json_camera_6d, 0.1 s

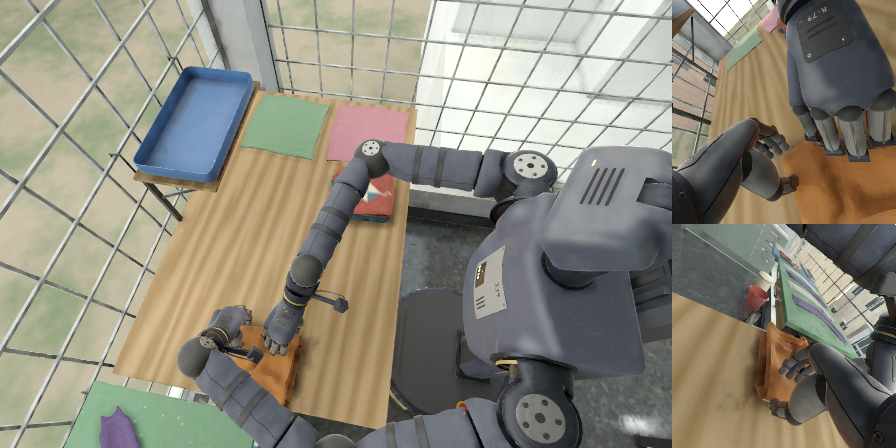R -113 288 852, -4 55 84, -52 70 -49, 38, tips 15 21 124, 21 73 125, 4 73 125, -13 74 121, -28 76 109. L -232 273 861, 1 56 83, -10 83 -55, 38, tips 15 -20 124, 21 -73 125, 4 -73 125, -13 -74 122, -28 -76 109. Base. Camera 934, -2 -46 -89
{"right": {"position": [-0.113, 0.288, 0.852], "rotation": [0.853, 0.456, -0.254, -0.520, 0.701, -0.488], "gripper": 0.038, "thumb": [0.015, 0.021, 0.124], "index": [0.021, 0.073, 0.125], "middle": [0.004, 0.073, 0.125], "ring": [-0.013, 0.074, 0.121], "little": [-0.028, 0.076, 0.109]}, "left": {"position": [-0.232, 0.273, 0.861], "rotation": [0.995, 0.073, -0.063, -0.096, 0.826, -0.555], "gripper": 0.038, "thumb": [0.015, -0.020, 0.124], "index": [0.021, -0.073, 0.125], "middle": [0.004, -0.073, 0.125], "ring": [-0.013, -0.074, 0.122], "little": [-0.028, -0.076, 0.109]}, "base": [0.000, 0.000, 0.000]}

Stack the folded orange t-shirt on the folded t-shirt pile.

{"right": {"position": [-0.114, 0.292, 0.860], "rotation": [0.860, 0.447, -0.248, -0.509, 0.708, -0.490], "gripper": 0.038, "thumb": [0.015, 0.021, 0.124], "index": [0.021, 0.073, 0.125], "middle": [0.004, 0.073, 0.125], "ring": [-0.013, 0.073, 0.121], "little": [-0.028, 0.075, 0.109]}, "left": {"position": [-0.232, 0.279, 0.869], "rotation": [0.995, 0.074, -0.063, -0.096, 0.827, -0.554], "gripper": 0.038, "thumb": [0.015, -0.020, 0.124], "index": [0.021, -0.073, 0.125], "middle": [0.004, -0.073, 0.125], "ring": [-0.012, -0.074, 0.122], "little": [-0.027, -0.076, 0.109]}, "base": [0.000, 0.000, 0.000]}
